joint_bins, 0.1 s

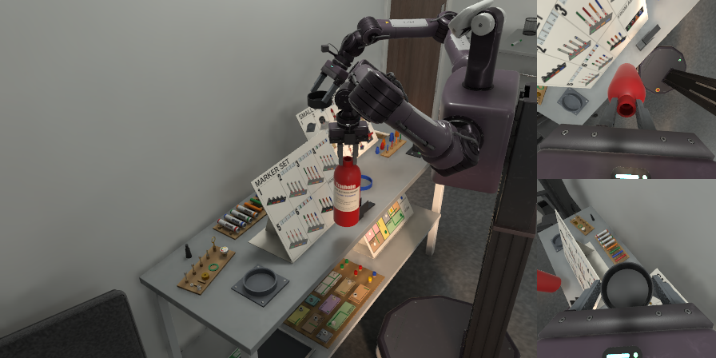R joints 130 60 -119 101 -51 21 -84, 594 -201 374, 45 45 -77, 71 -70 0, 91. L joints 144 36 -118 126 -70 38 110, 375 139 328, -1 -1 -100, -91 -42 1, 31. Torso joints 726. Base. Camera -1 1347 1084, 40 -74 -54, -90 -44 -7

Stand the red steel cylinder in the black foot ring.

128 128 128 127 128 128 128 189 128 127 128 127 128 128 128 0 128 128 134 131
